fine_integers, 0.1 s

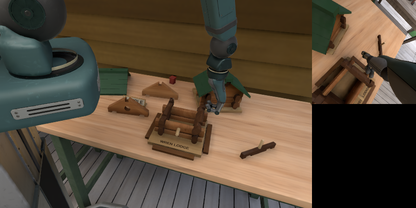R 502 57 967, -45 40 -80, 60 -53 -60, 0, tips 64 96 80, 22 59 89, 5 60 94. Base. Camera 132 -428 1375, 30 76 -57, 93 -35 2
50244,5672,96676,-23086,-10469,3408,0,6357,9612,8001,2249,5883,8928,474,6044,9428,0,0,0

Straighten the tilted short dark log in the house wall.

49937,6401,98201,-23460,-9210,3085,0,6064,9759,7902,2258,5469,8301,472,5521,8692,0,1,0
